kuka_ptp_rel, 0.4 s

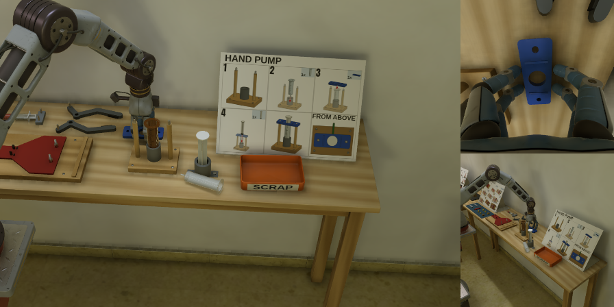R joints 33 48 90 0 41 -32, 812 -343 14, 1 -1 -100, 100 -2 1, 51, tips 18 -33 146, 18 34 146, -18 34 146, -18 -33 146. Torso joints 384. Base. Camera -587 -608 1228, 73 0 -68, 3 -100 4

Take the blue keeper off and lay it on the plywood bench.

PTP_REL {A1 0.01, A2 -1.28, A3 -0.08, A4 0.01, A5 1.35, A6 -0.02}
GRIP(53.1)
SET_index({index_x 0.0, index_y 0.3, index_z 0.7})
SET_ring({ring_x 0.0, ring_y -1.0, ring_z -0.2})
